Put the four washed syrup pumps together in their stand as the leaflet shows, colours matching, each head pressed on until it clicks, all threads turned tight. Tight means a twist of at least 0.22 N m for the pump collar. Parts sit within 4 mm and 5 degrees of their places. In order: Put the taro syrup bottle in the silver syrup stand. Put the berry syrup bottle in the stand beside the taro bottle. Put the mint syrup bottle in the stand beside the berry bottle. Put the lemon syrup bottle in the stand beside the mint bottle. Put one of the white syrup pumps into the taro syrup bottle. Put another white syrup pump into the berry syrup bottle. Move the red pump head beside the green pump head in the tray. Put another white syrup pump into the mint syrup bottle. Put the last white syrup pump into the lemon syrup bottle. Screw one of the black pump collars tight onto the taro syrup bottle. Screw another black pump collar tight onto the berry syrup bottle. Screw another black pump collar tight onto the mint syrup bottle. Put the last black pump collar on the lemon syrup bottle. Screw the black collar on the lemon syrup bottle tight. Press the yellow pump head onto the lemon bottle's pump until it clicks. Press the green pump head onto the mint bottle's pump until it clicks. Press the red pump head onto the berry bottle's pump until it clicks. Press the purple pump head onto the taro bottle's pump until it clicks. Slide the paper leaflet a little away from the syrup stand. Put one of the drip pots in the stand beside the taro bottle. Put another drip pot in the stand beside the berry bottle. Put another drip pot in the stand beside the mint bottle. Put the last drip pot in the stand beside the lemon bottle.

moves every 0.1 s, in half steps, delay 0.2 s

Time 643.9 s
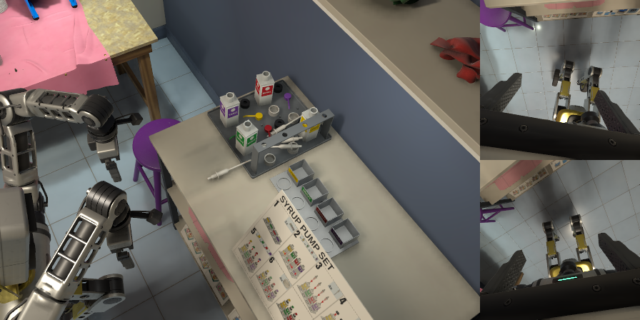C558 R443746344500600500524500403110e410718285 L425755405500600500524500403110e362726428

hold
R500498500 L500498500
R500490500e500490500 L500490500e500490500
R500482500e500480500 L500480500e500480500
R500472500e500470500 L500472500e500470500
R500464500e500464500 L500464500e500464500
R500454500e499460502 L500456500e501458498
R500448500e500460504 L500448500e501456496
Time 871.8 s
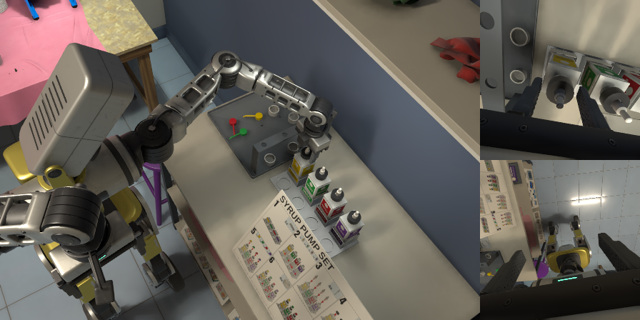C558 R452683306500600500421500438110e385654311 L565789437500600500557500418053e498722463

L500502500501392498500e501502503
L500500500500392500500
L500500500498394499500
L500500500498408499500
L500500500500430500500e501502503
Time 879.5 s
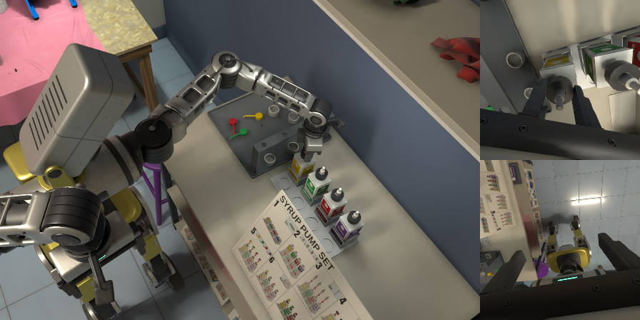C558 R452682306500600500421500438110e385654311 L565790437500600500501500400037e498722463

L500500500500536500490
L500500500500562500500e499504502
L500500500500584500500
L500502500500594500500
L500502500500598500500
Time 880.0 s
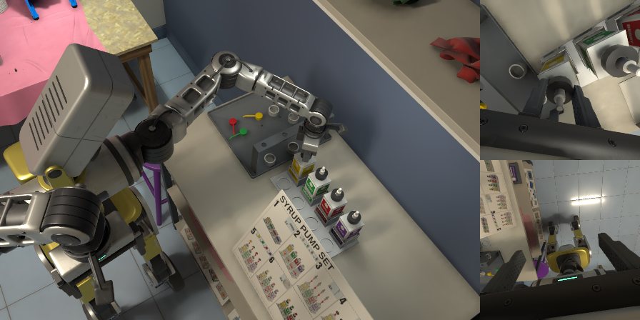C558 R452683306500600500421500438110e385654311 L565790437500600500468500405037e498723463

Re500498500 L500502500500600500500e500504500
L500502500500600500500
L500502500500600500500
L499502502500600500500
Re500498500 L500502500502598501500e500504500
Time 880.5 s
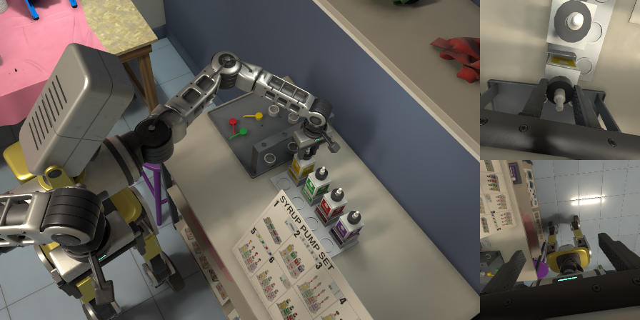C558 R452683306500600500421500438110e385654311 L565790437500600500406500467037e498723463

L500502500502598501500
L500502500502590501500
L499502502500576500500
L500502500500554500500
L500500500500528500500
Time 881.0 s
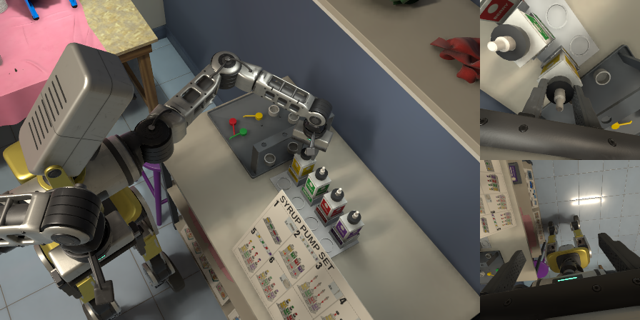C558 R452683306500600500421500438110e385653311 L565790437500600500413500549037e498723463

L500500500
hold
hold
L500500500500504500511
hold
hold
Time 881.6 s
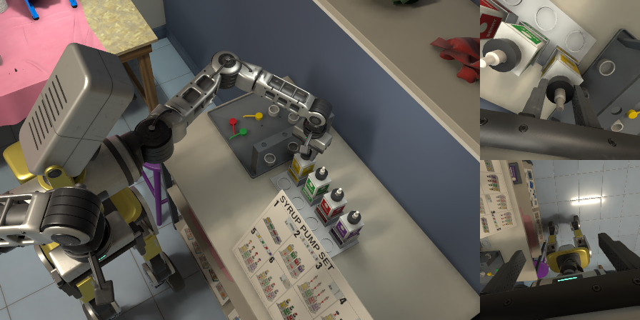C558 R452682306500600500421500438110e385653311 L565790437500600500422500563037e498723463

hold
hold
hold
L500490500
L500474500
L501460507500494500500
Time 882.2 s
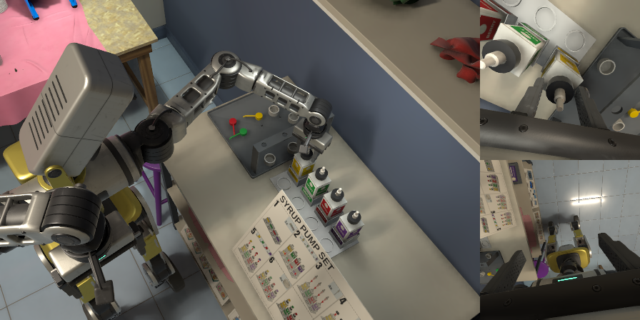C558 R452683306500600500421500438110e385653311 L565790437500600500423500564048e498723463

L502454517501484498500e492502507
L497462537499468497500e482504513
L490476558499450497500e469504516
L478492574499436497500
L467506577499430497500
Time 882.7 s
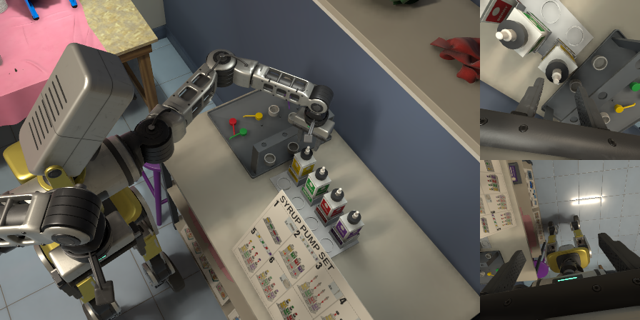C558 R452683306500600500421500438110e385653311 L564780443502600500414502550048e496723465

L457516579500430500500
L452522579500430500500
L451528578498428499500e447510520
L451534578498428499500e451514517
L451538578500428500500e452512514
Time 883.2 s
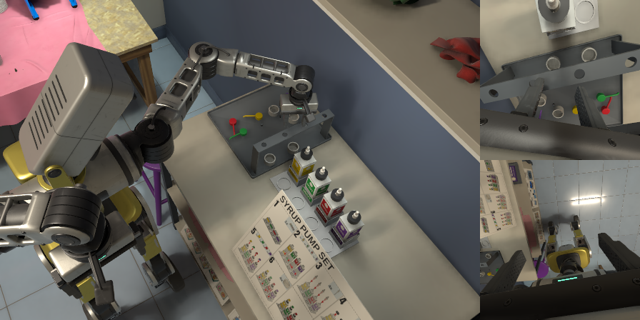C558 R452683306500600500421500438110e385653311 L554783464503600501401503488048e483723471

L452540576499428502500e459510510
L452544575499430502500e465518507
L452546575499430502500e466516505
L452550572497430501500e473518504
L453552570497434501500e477526501
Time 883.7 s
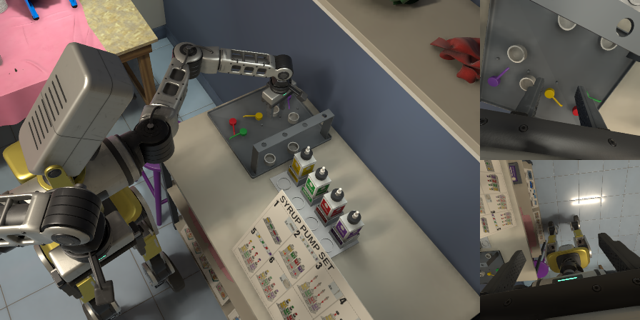C558 R452682306500600500421500438110e385653311 L541794484501600501429502429048e471727474

L462548561499444502500e489524499
L472544546501458503500
L482538527500474500500
L493534510500488500500
L498526504
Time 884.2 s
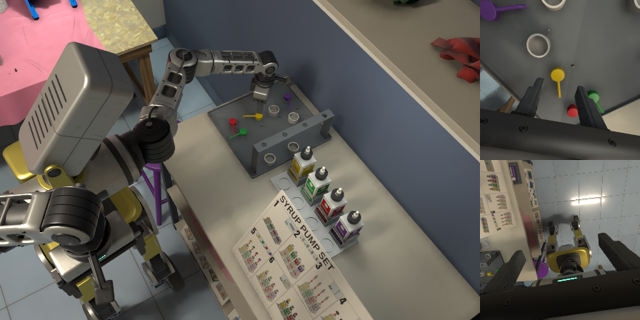C558 R452683306500600500421500438110e385653311 L531807500500600500473500404048e466732475

L502514501
hold
hold
hold
L501516498500502500494
L499534497
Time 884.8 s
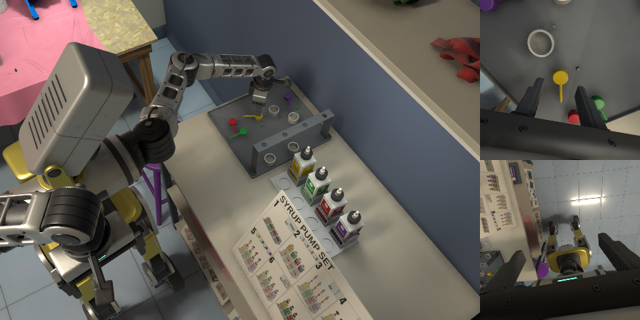C558 R452682306500600500421500438110e385653311 L531812501500600500476500403048e467735474

L499544497
L500544500
L500538500
L500530500
L500516500
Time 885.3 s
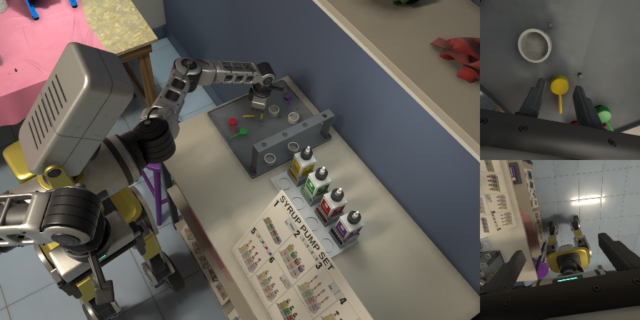C558 R452682306500600500421500438110e385653311 L531821500500600500475500403042e469740473

hold
hold
L500500500501502498460
L500500500500502500460
L500500500500500500464
hold
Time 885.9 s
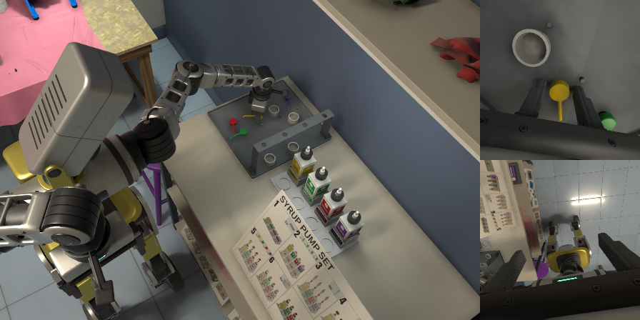C558 R452683306500600500421500438110e385653311 L531824500500600500475500403036e470742472

hold
hold
L500498500
L500486500
L501470498
L504458488500496500500
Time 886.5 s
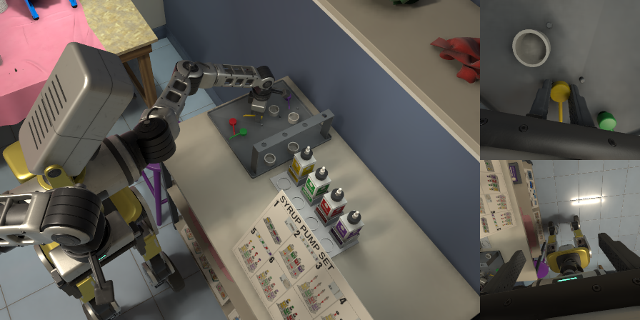C558 R452683306500600500421500438110e385653311 L531823500500600500475500403026e470742472

L512450477500494500500
L523436460500490500500
L531424444499486502500
L537420429499484502500
L541420420500482500500
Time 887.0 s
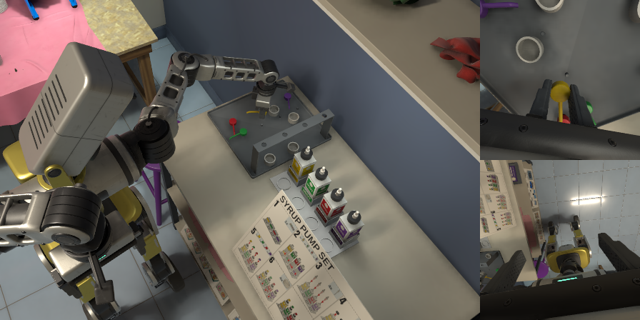C558 R452683306500600500421500438110e385653311 L534810494500600501481501402026e467735474

L546420416500480500500
L547422414497478501500
L549430410497478501500e546484490
L550436407500480500500e548490486
L552442403500480500500
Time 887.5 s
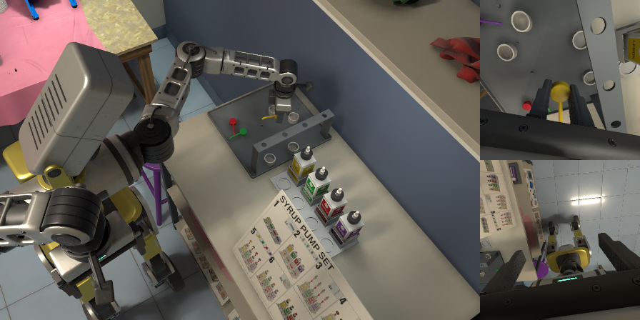C558 R452683306500600500421500438110e385653311 L545788472500600500499500400026e473725474

L553448401500478500500
L551458405500480500500
L547466414499482497500
L539478430498484499500
L529488448500488500500
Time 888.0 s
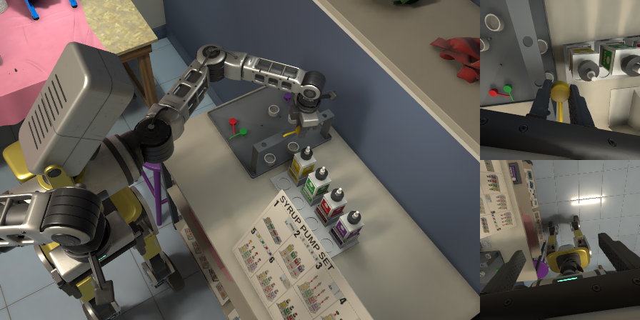C558 R452683306500600500421500438110e385653311 L559774447499600501517501401026e489722468

L517506471
L506520489
L500516500
hold
L500500500
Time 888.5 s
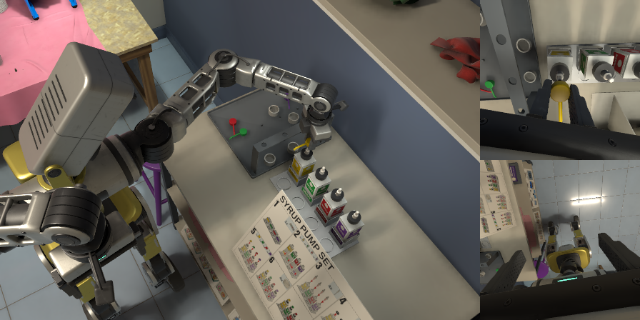C558 R452683306500600500421500438110e385653311 L564775437500600501524501403026e497721463

hold
L500502500
L502508501e502508501
L502516501500502500500
L503518499
L500518500500502500500
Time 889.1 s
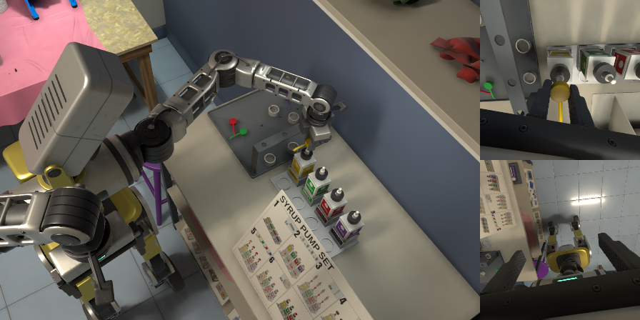C558 R452683306500600500421500438110e385653311 L565776437500600500524500403026e497722463

L500516500
L500518500
L500520500
L500524500
hold
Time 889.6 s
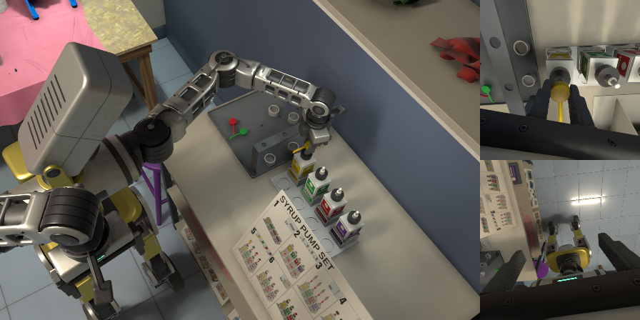C558 R452682306500600500421500438110e385653311 L565779437501600500523500403026e498722463

hold
L500506500
L500500500
L500498500
hold
hold
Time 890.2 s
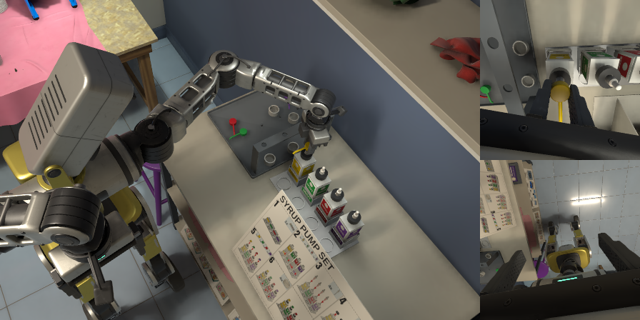C558 R452683306500600500421500438110e385653311 L565780437500600500523500403026e498722463

hold
L500500500500500500516
hold
hold
hold
hold
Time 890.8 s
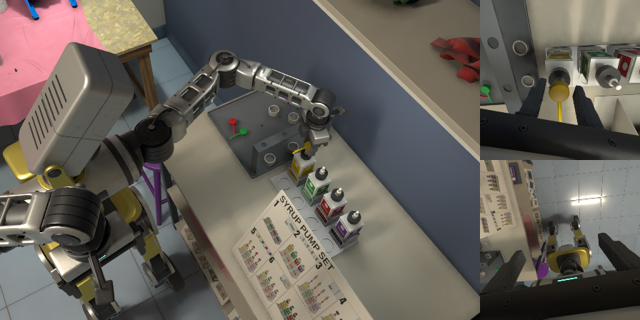C558 R452683306500600500421500438110e385653311 L565780437500600500523500403042e498722463

hold
L500492500
L500476500
L496466503
L489464508499498502500
L476472521498496504500
L460484538496494503500
L443502558495490504500e441508535
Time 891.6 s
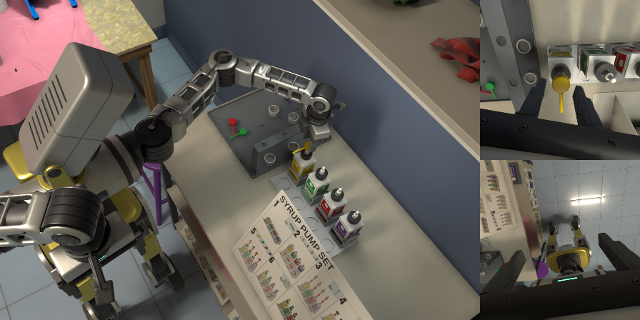C558 R452683306500600500421500438110e385653311 L564774438500600500523500403042e497722464

L429522572496488507500e427510537
L422540577497486510500e422510529
L421552579497484510500e424510526
L425560576496486507500e426514520
L426564574498486508500
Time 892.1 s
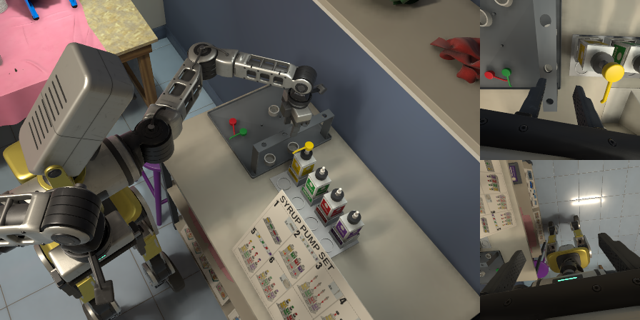C558 R452682306500600500421500438110e385653311 L548776453495600497532499405042e481723472

L428568571498486508500
L431572568498486508500
L437572562499486506500
L445568555499488506500
L456558542500490504500
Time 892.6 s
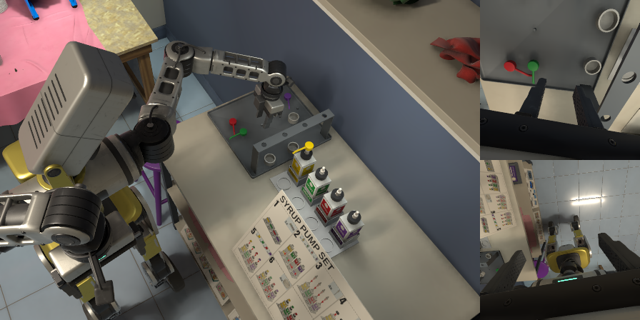C558 R452683306500600500421500438110e384653311 L529794473488599493545499411042e464727476

L467546528501494503500e488506501
L481536515499496502500e502492501
L488532505e511484501
L496524500500500500500e509486500
L499512497
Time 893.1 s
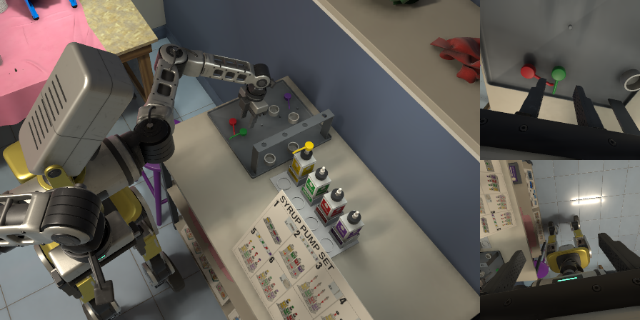C558 R452683306500600500421500438110e385653311 L518808483485598491552500414042e459729476

hold
hold
hold
L498516499e509496500
L496534498e516496499
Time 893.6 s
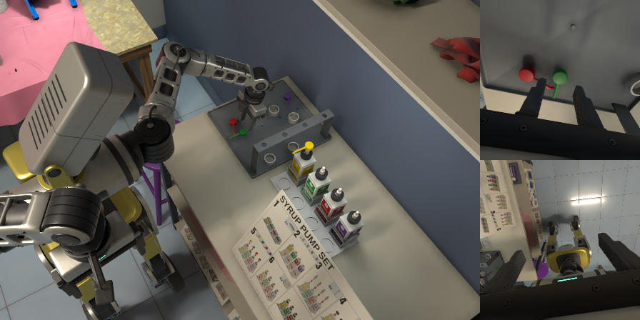C558 R452683306500600500421500438110e385653311 L517812482485598491552500414042e461728476

L495542497e514504498
L495542497
L495538497
L497530496
L496516498
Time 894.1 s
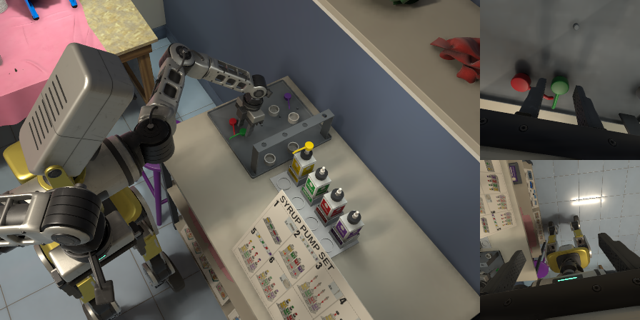C558 R452682306500600500421500438110e385653311 L516821482485598491552500414042e463729476

hold
hold
hold
L500500500500502500460
L500500500500502500460
L500500500500500500464
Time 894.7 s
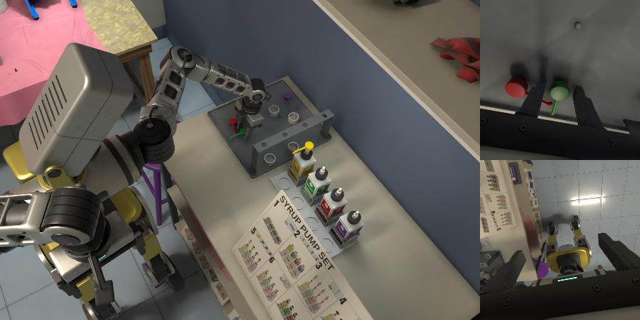C558 R452683306500600500421500438110e385653311 L516824481485598491552500414042e464731475

hold
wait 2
L500496500
L500484500
L503468499
L509454491
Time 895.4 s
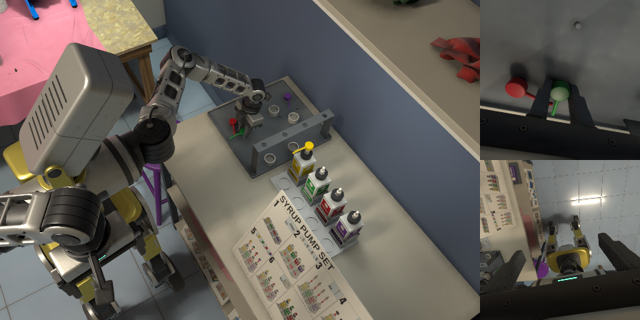C558 R452683306500600500421500438110e385653311 L516824481485598491551500414026e464731475

L519442481
L533426467
L544412455499502502500
L551408445
L558408440e535474493
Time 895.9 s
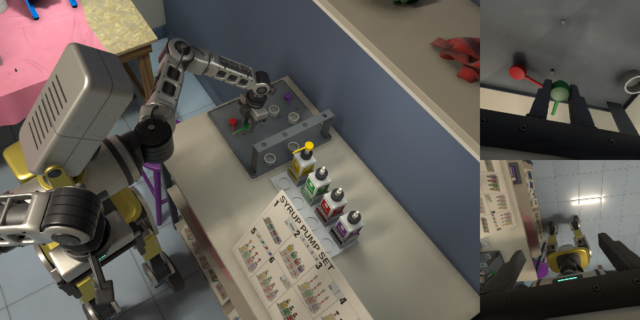C558 R452682306500600500421500438110e385653311 L520810478486599491551500414026e464723476

L563412434
L566416428499502502500
L569426423
L574434417
L578444414
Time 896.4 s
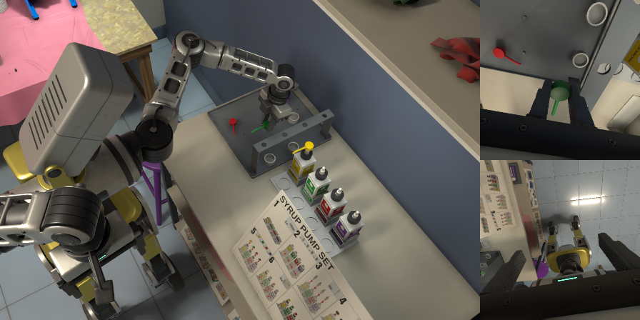C558 R452683306500600500421500438110e385653311 L535786461484598491550500413026e474715473

L579452412e583508462
L581462409499502497500e586518455
L584474408
L581488413
L573500423
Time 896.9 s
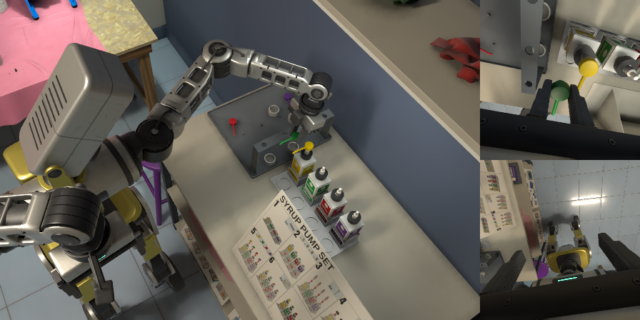C558 R452682306500600500421500438110e385653311 L556771438484598491549500413026e495716464

L561508439
L544512455501500498500
L524518476
L511524492
L503518499
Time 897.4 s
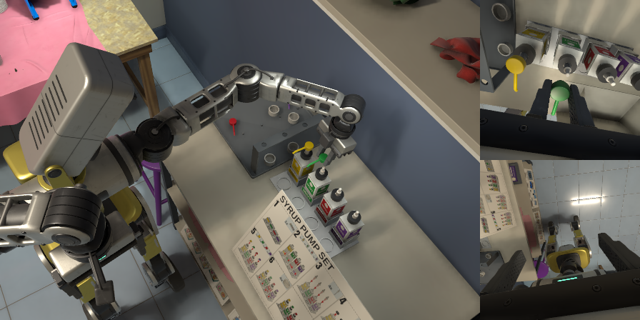C558 R452683306500600500421500438110e385653311 L573771420484598491549500413026e514721448

hold
hold
hold
L499508502500504500500
L501516503500506500500
L502520501
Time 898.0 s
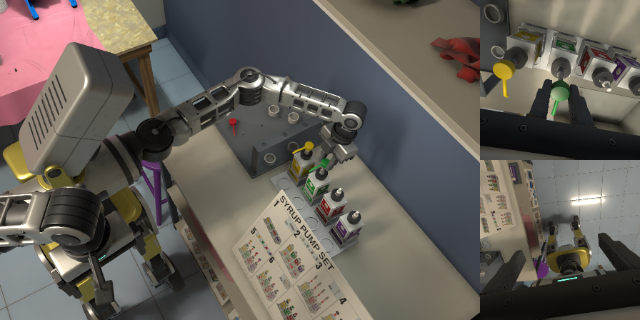C558 R452682306500600500421500438110e385653311 L574774419485598491549500413026e515721447

L500518500
L498516499
L499518502
L499520502
L502524501
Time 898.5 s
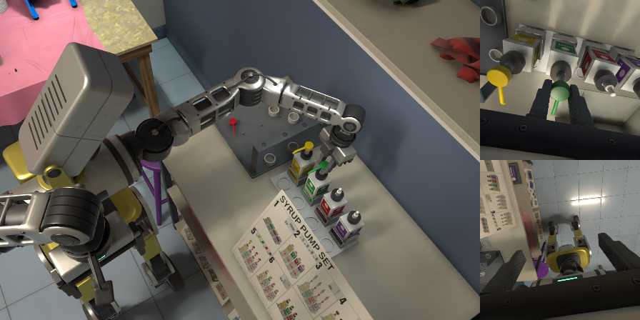C558 R452682306500600500421500438110e385653311 L574778419485598492546500411026e515722447

hold
L499512502
L499506502
L501500503
L501498503
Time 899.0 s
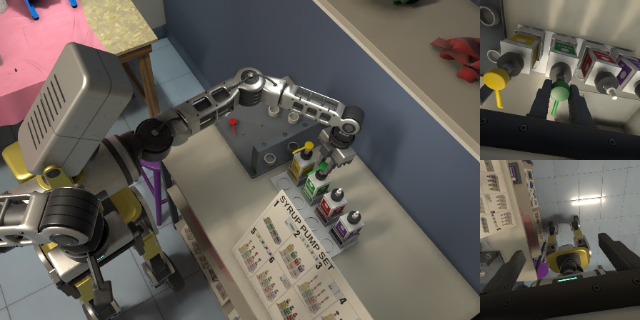C558 R452683306500600500421500438110e385653311 L574780419485598491547499411026e515722447

hold
hold
L500500500500500500516
hold
hold
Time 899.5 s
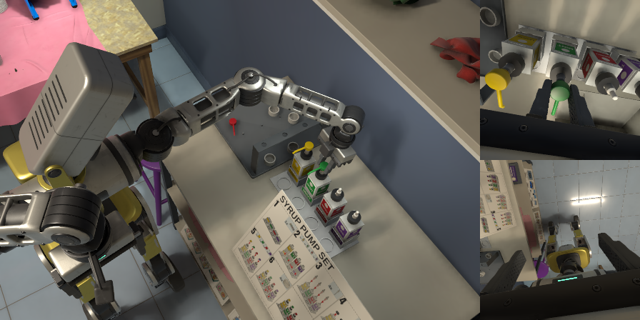C558 R452682306500600500421500438110e385653311 L574780419485598492546500411031e515722447

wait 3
L500496500
L502484501
L504470502
L501462507503496499500
L492462516503490499500
